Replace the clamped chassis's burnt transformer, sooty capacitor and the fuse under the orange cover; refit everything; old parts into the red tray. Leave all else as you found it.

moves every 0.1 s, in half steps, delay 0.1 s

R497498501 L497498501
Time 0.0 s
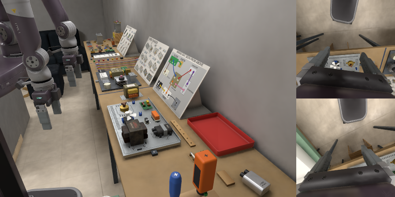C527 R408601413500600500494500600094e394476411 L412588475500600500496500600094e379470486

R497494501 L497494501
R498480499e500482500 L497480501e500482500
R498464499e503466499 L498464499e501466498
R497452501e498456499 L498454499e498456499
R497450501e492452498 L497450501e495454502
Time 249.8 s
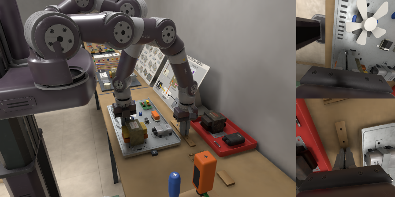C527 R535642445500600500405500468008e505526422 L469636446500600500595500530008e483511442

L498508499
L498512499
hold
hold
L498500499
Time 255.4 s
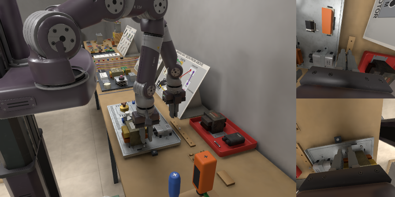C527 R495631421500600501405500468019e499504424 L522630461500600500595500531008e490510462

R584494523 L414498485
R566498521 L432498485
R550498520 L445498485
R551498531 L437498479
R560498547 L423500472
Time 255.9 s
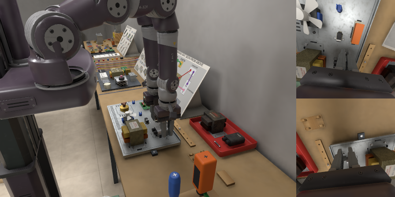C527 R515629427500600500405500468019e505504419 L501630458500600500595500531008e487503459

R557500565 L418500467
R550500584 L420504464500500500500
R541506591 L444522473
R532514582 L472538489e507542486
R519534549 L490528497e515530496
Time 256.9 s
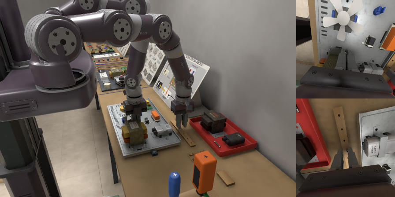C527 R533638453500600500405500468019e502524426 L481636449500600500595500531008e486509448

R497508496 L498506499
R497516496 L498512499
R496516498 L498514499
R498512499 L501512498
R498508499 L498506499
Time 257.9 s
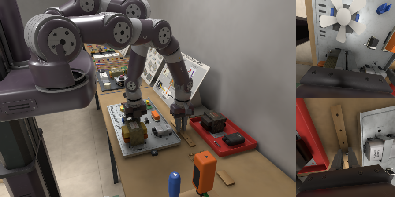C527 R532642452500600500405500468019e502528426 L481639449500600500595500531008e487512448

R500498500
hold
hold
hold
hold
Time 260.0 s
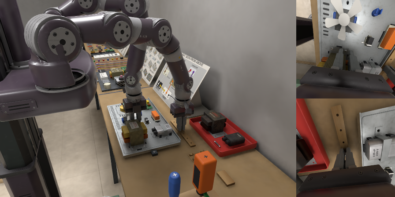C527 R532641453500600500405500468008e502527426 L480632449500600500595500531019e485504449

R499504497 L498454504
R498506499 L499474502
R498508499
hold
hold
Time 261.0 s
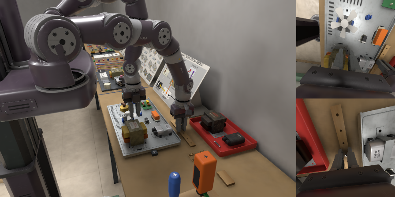C527 R532642453500600500405500468016e502528426 L480622450500600500595500531019e483494450

R498498499500500500490
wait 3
R498500499500500500497
hold
hold
R498480499
R497460496
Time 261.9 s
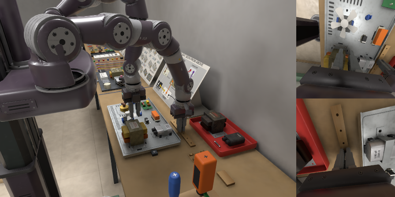C527 R532642453499600500405499468008e502529426 L480622450500600500595500531019e483494450

R490442489
R478436476
R456458452
R436486429
R432500425
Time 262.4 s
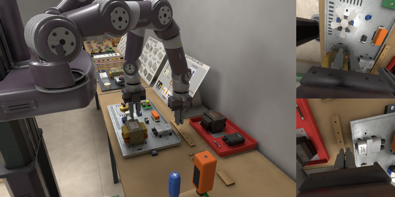C527 R528630447500600501405500468008e502511425 L480622450500600500595500531019e483494450

R437506432497500501500
R459526456
R483540481
R493528492
R498508499
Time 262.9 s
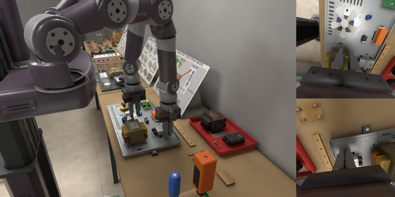C527 R515635432500600500405499468008e503510422 L480622450500600500595500531019e483494450

hold
hold
R499500502
R501504503
R499506502
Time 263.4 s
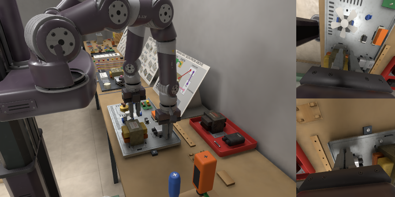C527 R515637432499600499405499468008e503512423 L480622450500600500595500531019e483494450

R497506501
R498504499
hold
hold
hold
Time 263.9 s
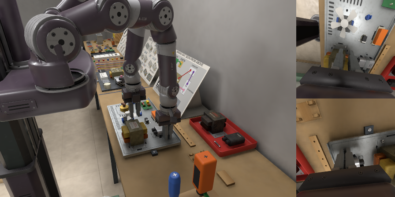C527 R515638433499600499405499468008e503513423 L480622450500600500595500531019e483494450

R500498500500500500511 L497478501
R498496499500502500500 L497456501
R499480493501512498500 L498450499
R500462482501528498500 L498454499
R504452469500550500500 L498472499
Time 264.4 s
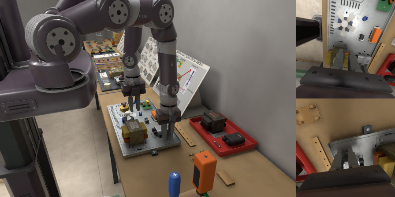C527 R515636432500600500403500475019e503512422 L480613450500600500595500531019e480487451

R506450456499566502500 L498490499
R507450452499574502500
R507450452498576499540
R507450452498576499540
R507450454500576500540
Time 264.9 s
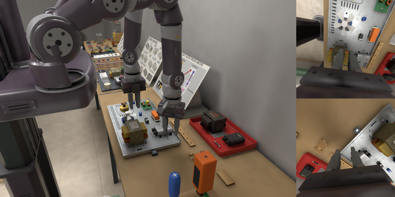C527 R518622420500600500408500539049e505498413 L480611450500600500595500531019e478483451

R507450454499576502521
R506448452499574502500
R506450452499574502500
R507450454497576501500
R507448454498576499500
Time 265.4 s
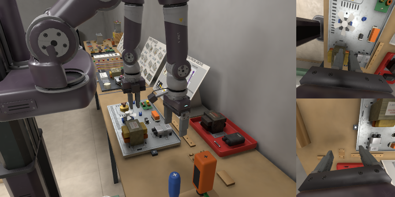C527 R520608407499600501457499590080e506484401 L480611450500600500595500531019e478483451

R507448454500574500500
R507450454499574502500
R509450453497574501500
R507452452497576501500
R507456454500576500500
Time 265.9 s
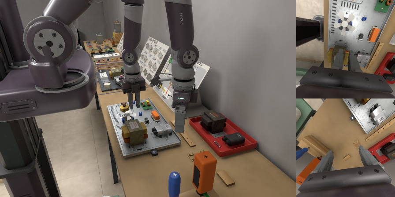C527 R523594394500600501528500596080e502472389 L480611450500600500595500531019e478483451

R507462454500574500500
R507466452498574499500
R507472454497574501500
R507478454499576502500
R508484455500576500500
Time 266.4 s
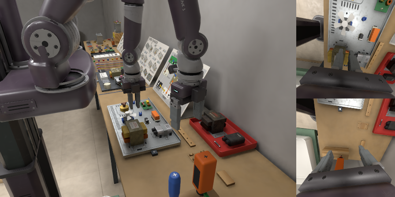C527 R525585381500600501585500553080e497464379 L480611450500600500595500531019e478483451

R508488455498574499500
R507494454497574501500
R507496454498574499500
R507498454498574499500
R507498454498574499500
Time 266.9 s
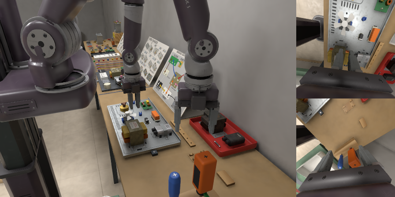C527 R528583367500600501598500483080e496463370 L480611450500600500595500531019e478483451

R507498454498574499500
R507498454498576499500
R507498454498576499500
R506498456500572500500
R505498462500562500500
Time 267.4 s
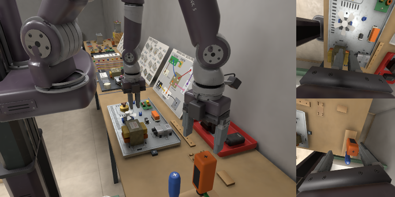C527 R530583354500600500562500421080e497465362 L480611450500600500595500531019e478483451

R503498470497550501500
R501498485497528501500
hold
hold
hold
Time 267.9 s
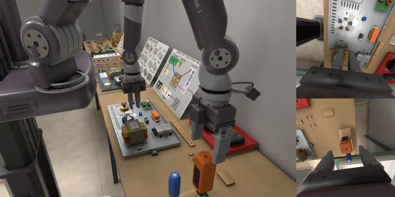C527 R532583349500600500535500406080e497466358 L480611450500600500595500531019e478483451

hold
R496498503
hold
R496496503
hold
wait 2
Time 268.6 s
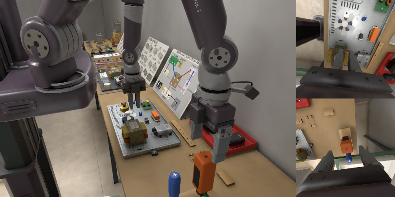C527 R531583349500600500536500407080e497466359 L480611450500600500595500531019e478483451

R498518499
R499540497501502498500
R497558496
R498564499
R497564501
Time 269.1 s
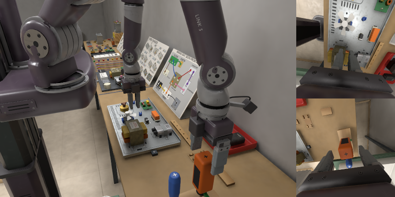C527 R531593348500600500535500406080e501472357 L480611450500600500595500531019e478483451

R497558501
R496544503
R496532503
R496526503
R497520501
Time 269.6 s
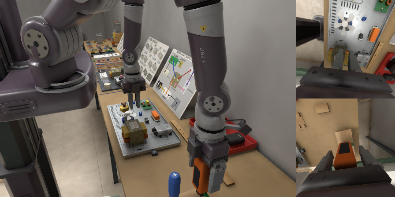C527 R532607349500600500535500406080e508483355 L480611450500600500595500531019e478483451

R497510501
R497502501
hold
R497498501500500500460
R497496501500500500460
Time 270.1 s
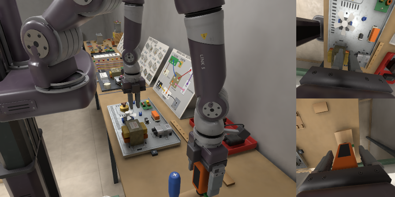C527 R531610349500600500535500406080e509486354 L480611450500600500595500531019e478483451

R497496501500500500460
R497498501498500499460
R497498501498500499490
R497498501500500500490
R497498501500500500490
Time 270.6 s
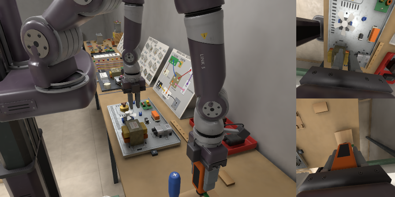C527 R531609349500600500535500406046e509486355 L480611450500600500595500531019e478483451

hold
hold
hold
hold
R497482501 L504496500495486496500
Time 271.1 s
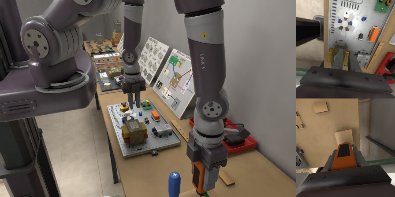C527 R531609349500600500535500406046e509486355 L480611450500600500595500531019e478483451

R499464502 L510492498490472493500
R499448502 L513490495486464491500
R497438501 L518488495484456492500
R497422501 L520488496481452493500
R498410504500498500500 L520488496481454493481
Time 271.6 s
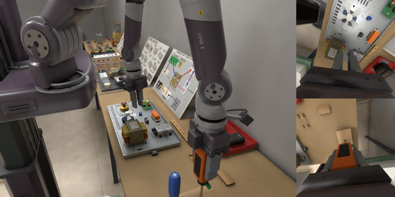C527 R531598349500600500535500406046e505478356 L485608449507599490581500559019e479482455

R496424518500480500500 L520488494478456494500
R490452535500460500500 L520488494478456496500
R489476550500442500500 L520488496477456498500
R488490561501430503500 L520486496477458498500
R486496566502426501500 L520486496476460499500
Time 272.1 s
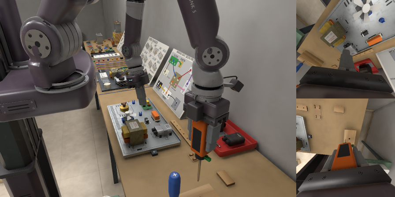C527 R530584357501600499565499424046e497466362 L491605447518595476549513586000e480481462

R485498568502424501500 L518486495475460501500
R484496566500424500500 L518486495472460502500
R484496566503424499500 L520486496471462504500
R486496566503424499500 L518486495472462507500
R486496566502424501500 L520486494471462506500
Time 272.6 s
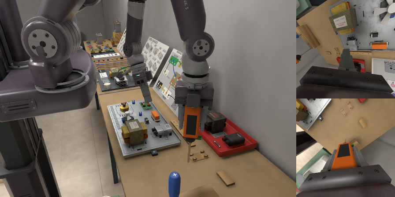C527 R526584375501600500599499486046e496464373 L497602446527588461514536592000e481481468

R484496566502424501500 L520486494470462508500
R484496566500424500500 L518486495469460509500
R486496566500424500500 L520484496466458510500
R486498566502424501500 L520484496465458512500
R486498566502424501500 L518486495465460512500
